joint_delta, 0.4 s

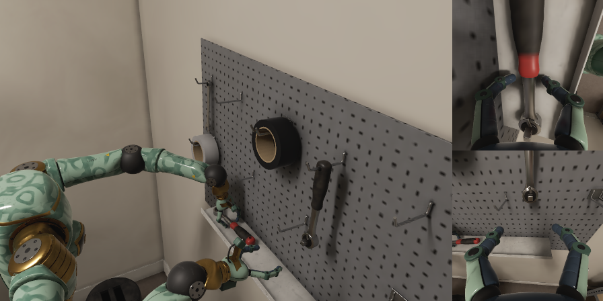R joints 112 101 -93 115 -104 32 -73, 408 -393 1384, 97 8 -22, 9 -100 1, 56, tips 0 -34 97, 0 33 97. L joints 94 1 -102 48 -83 67 -134, 531 -44 1173, 24 -15 -96, -97 0 -24, 29, tips 0 21 96, 0 -19 97. Torso joints 586. Camera 92 -812 1896, 42 77 -47, 88 -48 0

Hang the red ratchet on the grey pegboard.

R500500500500500500500501t500500500i500500500 L502505500508500500503501t500501501i500500500
